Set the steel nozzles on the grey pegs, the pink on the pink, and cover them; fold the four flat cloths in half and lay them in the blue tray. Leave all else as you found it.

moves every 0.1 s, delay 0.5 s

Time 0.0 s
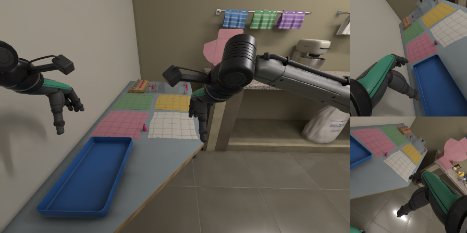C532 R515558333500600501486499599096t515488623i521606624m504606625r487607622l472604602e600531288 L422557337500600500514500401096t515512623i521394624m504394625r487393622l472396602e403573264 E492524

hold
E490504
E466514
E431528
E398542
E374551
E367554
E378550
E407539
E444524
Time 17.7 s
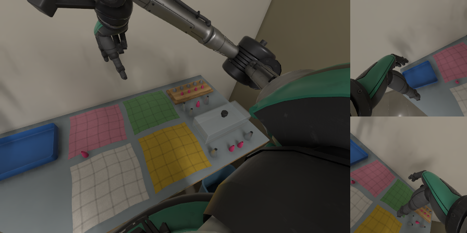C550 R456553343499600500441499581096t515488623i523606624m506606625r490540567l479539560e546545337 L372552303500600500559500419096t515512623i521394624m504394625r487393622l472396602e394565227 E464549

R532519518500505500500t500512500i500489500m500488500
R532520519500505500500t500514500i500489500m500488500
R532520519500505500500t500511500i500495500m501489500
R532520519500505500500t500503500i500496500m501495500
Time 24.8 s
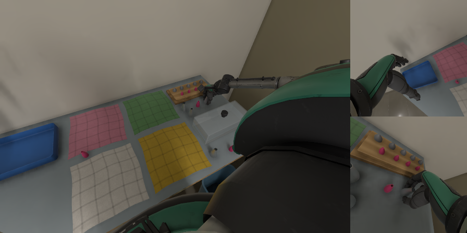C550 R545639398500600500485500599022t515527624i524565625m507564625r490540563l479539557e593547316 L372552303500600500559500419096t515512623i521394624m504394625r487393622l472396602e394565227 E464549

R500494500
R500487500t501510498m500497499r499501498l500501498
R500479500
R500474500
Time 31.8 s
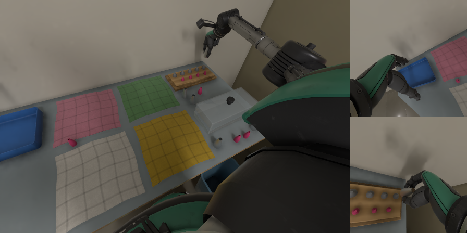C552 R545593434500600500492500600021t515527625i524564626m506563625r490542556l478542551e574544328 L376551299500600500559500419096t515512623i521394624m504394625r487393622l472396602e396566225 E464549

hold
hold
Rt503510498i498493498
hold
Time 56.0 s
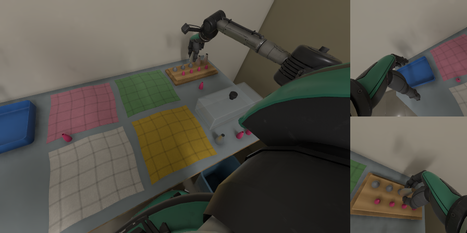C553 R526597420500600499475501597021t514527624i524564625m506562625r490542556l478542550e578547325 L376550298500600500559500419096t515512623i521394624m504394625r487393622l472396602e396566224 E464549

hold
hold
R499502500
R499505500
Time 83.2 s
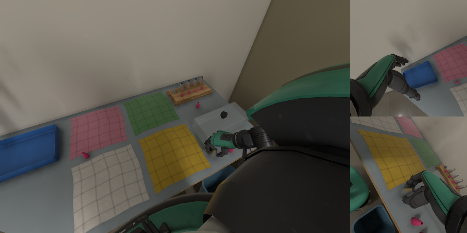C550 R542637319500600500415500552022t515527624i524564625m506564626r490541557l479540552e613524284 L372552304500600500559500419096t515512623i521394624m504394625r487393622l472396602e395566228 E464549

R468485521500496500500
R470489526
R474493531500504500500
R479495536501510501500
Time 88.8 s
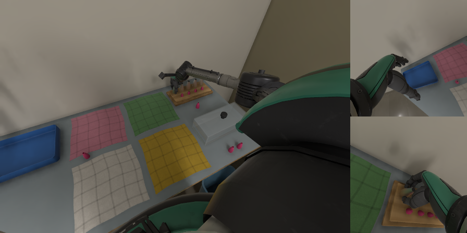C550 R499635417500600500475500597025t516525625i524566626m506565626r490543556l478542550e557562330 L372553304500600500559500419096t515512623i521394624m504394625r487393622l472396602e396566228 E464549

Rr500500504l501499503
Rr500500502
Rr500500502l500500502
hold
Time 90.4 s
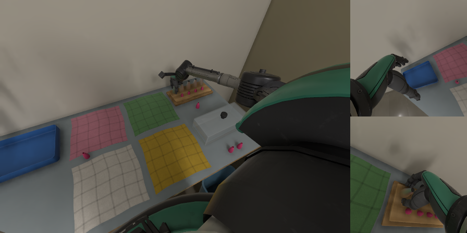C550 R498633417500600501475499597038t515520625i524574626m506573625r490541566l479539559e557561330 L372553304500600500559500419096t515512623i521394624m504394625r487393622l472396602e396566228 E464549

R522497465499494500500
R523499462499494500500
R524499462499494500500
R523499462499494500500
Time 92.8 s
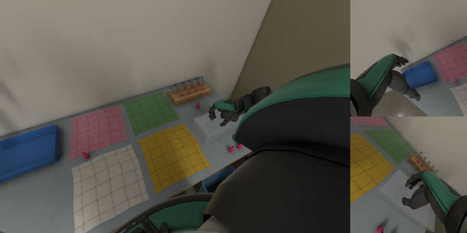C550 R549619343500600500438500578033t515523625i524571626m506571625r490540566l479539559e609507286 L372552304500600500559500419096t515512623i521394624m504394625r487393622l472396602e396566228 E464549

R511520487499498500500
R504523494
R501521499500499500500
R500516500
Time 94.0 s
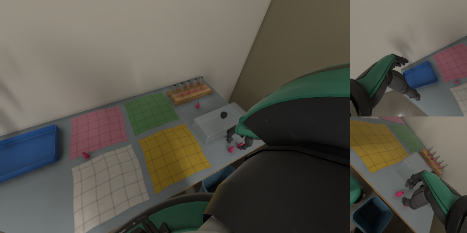C550 R564630326500600500429500571033t515523625i524571626m506571625r490540566l479539559e614514272 L372552304500600500559500419096t515512623i521394624m504394625r487393622l472396602e396566229 E464549

R499517500
R499519499
R499519499
R499516499500501501500
R499511499
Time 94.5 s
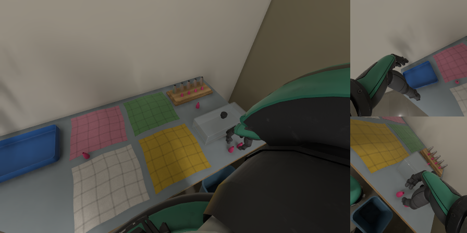C550 R564632326500600500429500571033t515523625i524571626m506571625r490540566l479539559e614515272 L372552304500600500559500419096t515512623i521394624m504394625r487393622l472396602e396566229 E464549

R499506500500500500500
hold
hold
hold
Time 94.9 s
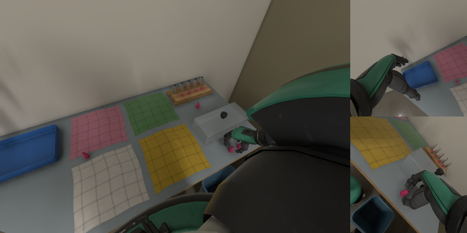C550 R564640325500600500429500571033t515523625i524571626m506571625r490540566l479539559e616525272 L372552304500600500559500419096t515512623i521394624m504394625r487393622l472396602e395566228 E464549

R500499499t500505500i500494500m500495500
hold
Rt500505500i500493500m500495500
Rt500505500i500493500m500495500
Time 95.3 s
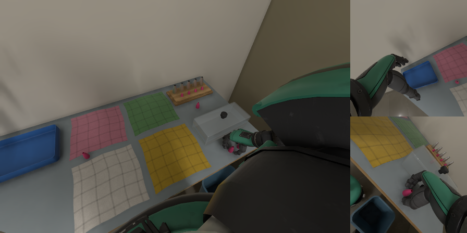C550 R563642326500600500430500571033t515523625i524571626m506571625r490540566l479539559e616527273 L372552304500600500559500419096t515512623i521394624m504394625r487393622l472396602e395566229 E464549

Rt500505500i500493500m500495500
Rt500504500i500493500m500494500
Rt500500499i499498500m500494500
R500500500t500503499i499497499m500499499
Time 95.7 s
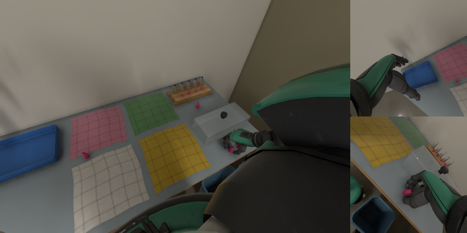C550 R563642325500600500430500571024t515527625i524566626m506566625r490540566l479539559e616526272 L372552304500600500559500419096t515512623i521394624m504394625r487393622l472396602e395566229 E464549

Rt501509498i499496498m500498498r500500499l500500499
Rm500499498r500500497l500500497
hold
Rt501507498r500500497l501500497
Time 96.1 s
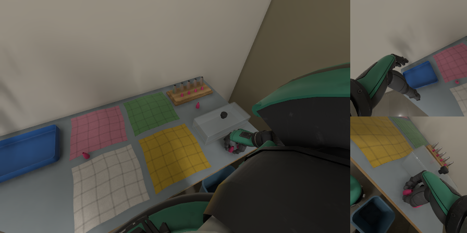C550 R563642325500600500430500571015t515530625i524559626m506560626r490540566l479539559e616526272 L372552304500600500559500419096t515512623i521394624m504394625r487393622l472396602e396566228 E464549

Ri499495499m500497499r500500497
Rl500501498
Rr500501497l500501498
R500499500t501508498i499495498
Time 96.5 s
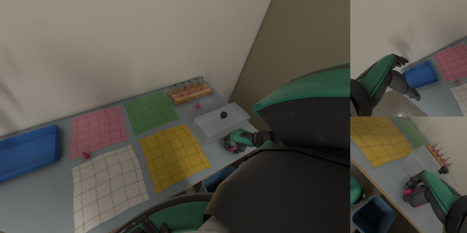C550 R563642325500600500430500571014t515531625i524559626m507561625r490540563l479539557e616526272 L372552304500600500559500419096t515512623i521394624m504394625r487393622l472396602e395566228 E464549

R500494500r500501498l500501498
R500487500
R501480500r500501498
R501475500
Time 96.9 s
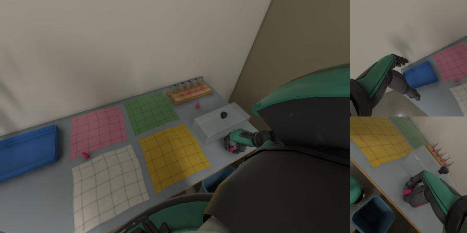C550 R563642325500600500430500571014t515531624i524559626m507561625r490540561l479540555e616526272 L372552304500600500559500419096t515512623i521394624m504394625r487393622l472396602e396566229 E464549

R501470501m499496499
R500468501t501509498r500501499l500500499
R500467501
R498468502500501500500l500501499
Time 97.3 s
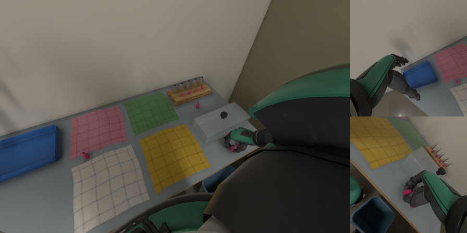C550 R563638325500600500430500571014t515531624i524559626m507561625r490542558l478541552e615522272 L372552304500600500559500419096t515512623i521394624m504394625r487393622l472396602e395566228 E464549

R494474507500503500500i499494498
R488481514500506500500
R482490523500511500500
R477497530500514500500
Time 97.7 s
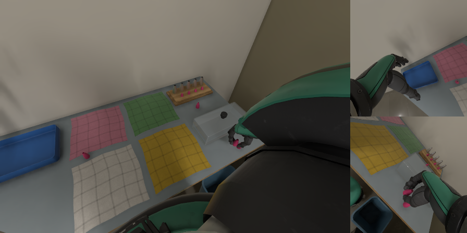C550 R563627325500600500430500571013t515531624i524559626m506561625r490542557l478541552e614512271 L372552304500600500559500419096t515512623i521394624m504394625r487393622l472396602e395566228 E464549

R474500533500515500500
R473500533500516500500
R473500533501516500500
R473500533501516500500
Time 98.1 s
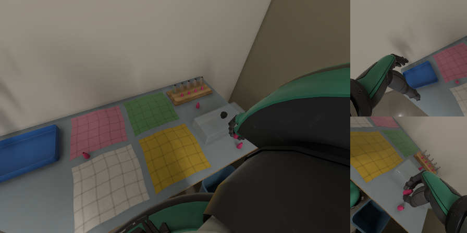C550 R559617331500600500436501577013t515531624i525558626m506561625r490543556l478542551e610503273 L372552304500600500559500419096t515512623i521394624m504394625r487393622l472396602e396566229 E464549

R474500533501516500500
R473500533501515500500
R474500533501515499500
R474500533500515499500
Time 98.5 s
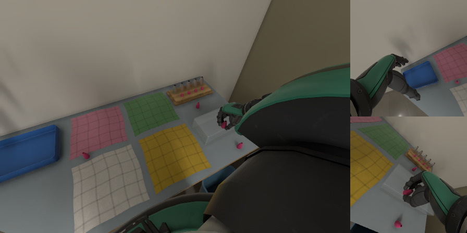C550 R548617343500600499454501589013t515531624i525558626m506561625r490543556l478542551e611512284 L372552304500600500559500419096t515512623i521394624m504394625r487393622l472396602e395566228 E464549

R477501532500516500500
R480502532501516500500
R483502532501516500500
R484502532501516500500
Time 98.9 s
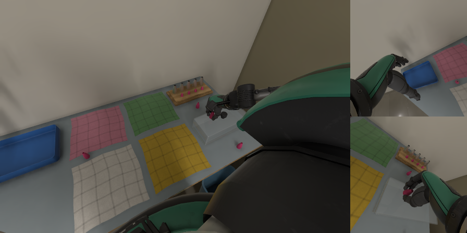C550 R538617357500600500474500597013t515531624i525558626m506561625r490543556l478542551e608523298 L372552304500600500559500419096t515512623i521394624m504394625r487393622l472396602e395566228 E464549

R485503532500516499500
R485503532500516499500
R485502532501516500500
R485502532501516500500
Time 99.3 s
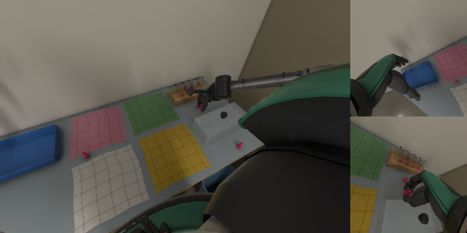C550 R530618368500600500494500600013t515531624i525558626m506561625r490543556l478542551e603531307 L372552304500600500559500419096t515512623i521394624m504394625r487393622l472396602e396566228 E464549

R485503532501516500500
R485503531500516499500
R485502532501516499500
R485502532501516500500
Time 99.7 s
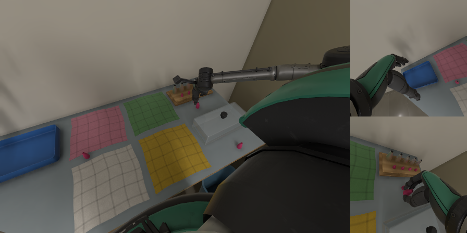C550 R523619383500600499519501598013t515531624i525558626m506561625r490543556l478542551e590540320 L372552304500600500559500419096t515512623i521394624m504394625r487393622l472396602e396566228 E464549

R486502530501516500500
R487502527501516500500e460509513
R490503522501513500500e466505510
R493505517501509500500
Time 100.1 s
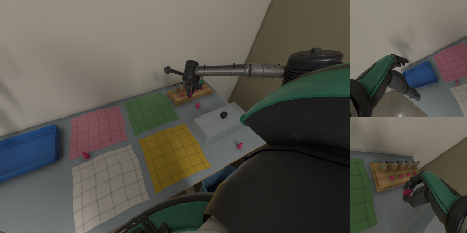C550 R517621395500600499541501591013t515531624i525558626m506561625r490543556l478542551e576547328 L372552304500600500559500419096t515512623i521394624m504394625r487393622l472396602e395566228 E464549

R496510511
R497514507
R499515503
R499512501
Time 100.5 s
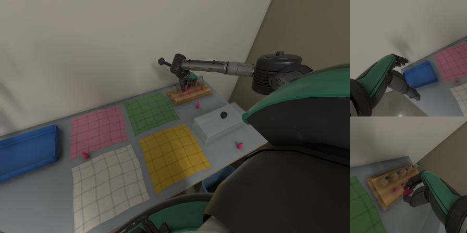C550 R511622406500600499559501581013t515531624i525558626m506561625r490543556l478542551e561551333 L372552304500600500559500419096t515512623i521394624m504394625r487393622l472396602e396566228 E464549

R500506500
hold
hold
R500501499
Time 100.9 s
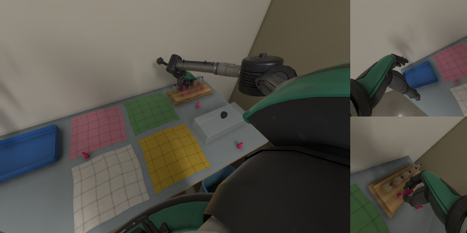C550 R510626410499600499562501578013t515531624i525558626m506561625r490543556l478542551e556553334 L372552304500600500559500419096t515512623i521394624m504394625r487393622l472396602e395566229 E464549

R499503499
R498505499500500499500
R498506499
R498507499
R499507500
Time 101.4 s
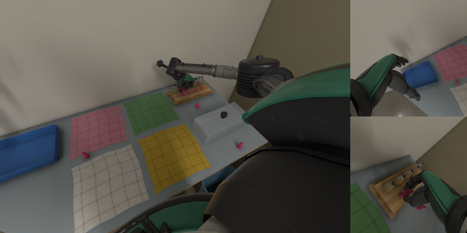C550 R510629410499600500562500578013t515531624i525558626m506561625r490543556l478542551e555554333 L372552304500600500559500419096t515512623i521394624m504394625r487393622l472396602e396566229 E464549

R500506500
R500504500501500500500
hold
hold
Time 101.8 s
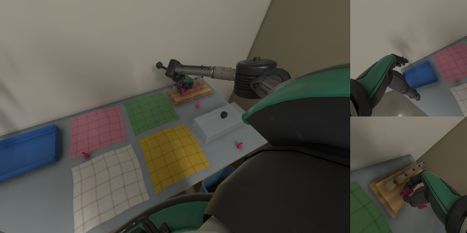C550 R509631409500600500562500578013t515531624i525558626m506561625r490543556l478542551e553555333 L372552304500600500559500419096t515512623i521394624m504394625r487393622l472396602e396566229 E464549

hold
R501500500
R501501500
R501503500
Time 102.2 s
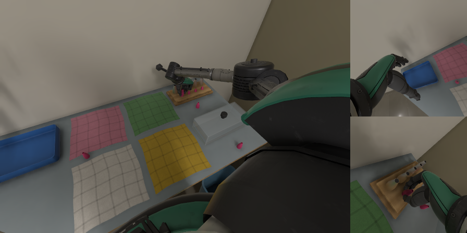C550 R509633409500600500562499578013t515531624i525558626m506561625r490543556l478542551e552556333 L372552304500600500559500419096t515512623i521394624m504394625r487393622l472396602e395566228 E464549

R500504500499500500500
R500505500
R500504500
R500504500
hold
R501501499
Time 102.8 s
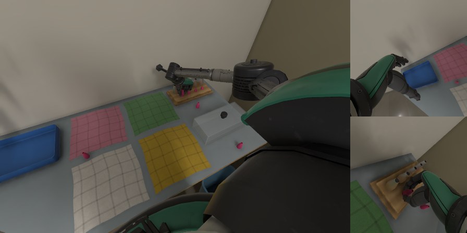C550 R509634409500600501562499578013t515531624i525558626m506561625r490543556l478542551e552557333 L372552304500600500559500419096t515512623i521394624m504394625r487393622l472396602e396566229 E464549

hold
hold
R500500500
hold
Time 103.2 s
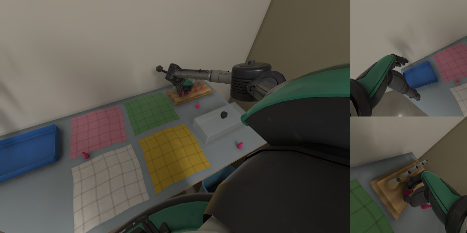C550 R509635409500600500562500578013t515531624i525558626m506561625r490543556l478542551e551557333 L372552304500600500559500419096t515512623i521394624m504394625r487393622l472396602e396566229 E464549

hold
Rt500505499i499497499m500498499
Rt500499500i500499500m500499500
Ri500501500m500501500
Rt500499500i500502500m500502500
Rt500498500i500503500m500503500
Rt500497500i500503500m500503500
Rt500494500i500509500m500506500r500499502l501498502
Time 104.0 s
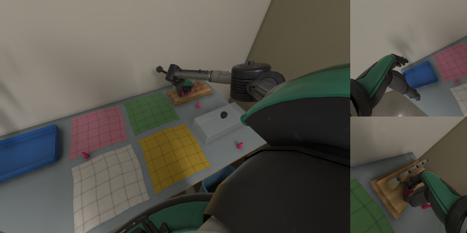C550 R509636409500600500562500578014t515531625i524558626m506561625r490543556l478542551e551557333 L372552304500600500559500419096t515512623i521394624m504394625r487393622l472396602e396566229 E464549

Rr500497504l500499503
Rt501496500i499505500r500498506l501498505
Rl500499504
Rt501500500
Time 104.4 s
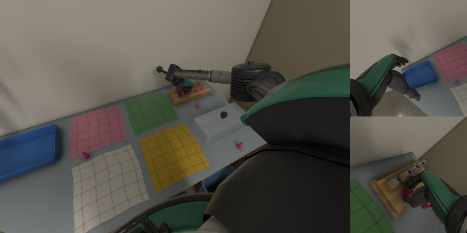C550 R509636409500600500562500578019t515528625i525561626m506563625r490543556l478542551e551557333 L372552304500600500559500419096t515512623i521394624m504394625r487393622l472396602e396566229 E464549

Rt500501500r500500502l500500502
Rr500500502
Rr500500502l500500502
Rr500500502
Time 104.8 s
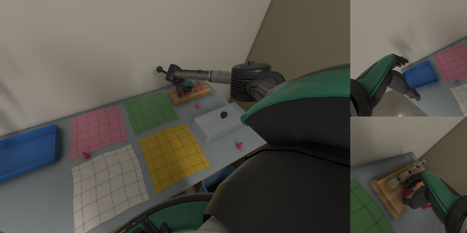C550 R509636409500600500562500578030t515523625i524569626m506568625r490540560l478540554e551557333 L372552304500600500559500419096t515512623i521394624m504394625r487393622l472396602e395566229 E464549

R500499500
R500495500l501499501
R500489500
R501482500t500501500
R501477499
R502474498
R504474495t500498500i500502500m501502500
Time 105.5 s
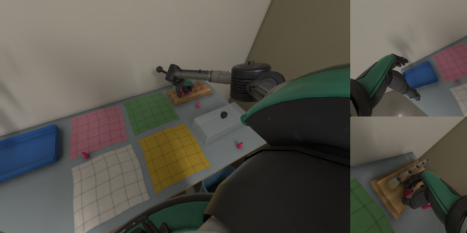C550 R509636409500600500562500578030t515524625i524569626m506569625r490540566l478540559e551557333 L372552304500600500559500419096t515512623i521394624m504394625r487393622l472396602e396566229 E464549

R508480490499496500500e522487499
R513487485499492500500m500502500
R519491478500488500500
R525493471500486501500
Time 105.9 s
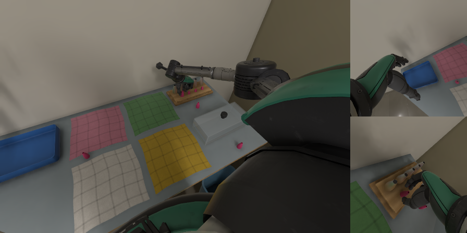C550 R509630409500600500562500578029t515524625i524569626m506569625r490540566l479539560e554555333 L372552304500600500559500419096t515512623i521394624m504394625r487393622l472396602e396566228 E464549

R527492468499485501500
R528492467499484500500
R527492467499484500500
R527493467499485500500
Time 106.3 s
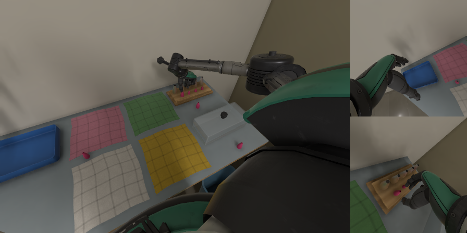C550 R512621406501600500558500582033t515523625i524571626m507570625r490540566l479539560e563550333 L372552304500600500559500419096t515512623i521394624m504394625r487393622l472396602e396566228 E464549

R526493468499485501500
R526492468499485501500
R527492468499484500500
R527493468500485500500
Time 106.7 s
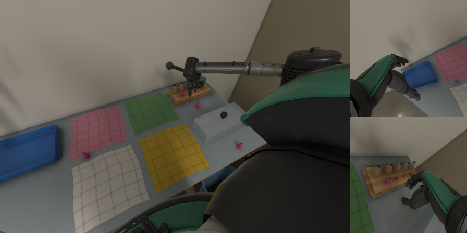C550 R522618394500600500540500592033t515523625i524571626m506571625r490540566l479539560e582544325 L372552304500600500559500419096t515512623i521394624m504394625r487393622l472396602e395566228 E464549

R527495468500485501500
R527497467499486501500e521475462
R527499467499486500500
R526501467500487500500
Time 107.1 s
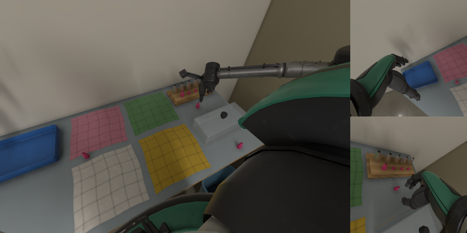C550 R533615381500600500520500598033t515523625i524571626m506571625r490540566l479539560e597535314 L372552304500600500559500419096t515512623i521394624m504394625r487393622l472396602e396566228 E464549

R527502467500487500500
R526502467500487501500
R526501467499486501500
R526502466499486500500
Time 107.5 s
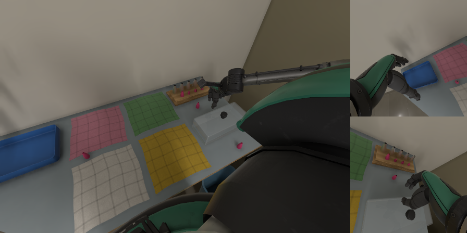C550 R544613368500600500499500600033t515523625i524571626m506571625r490540566l479539560e607524300 L372553304500600500559500419096t515512623i521394624m504394625r487393622l472396602e396566228 E464549

R526502467500487500500
R526502467500487500500
R526501468500487500500
R525502469499487500500
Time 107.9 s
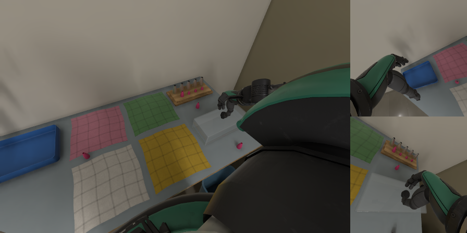C550 R556614353499600501478499598033t515523625i524571626m506571625r490540566l479539560e612512282 L372553304500600500559500419096t515512623i521394624m504394625r487393622l472396602e396566228 E464549

R520507474499489500500
R515513481499492500500
R508520489
R504526495
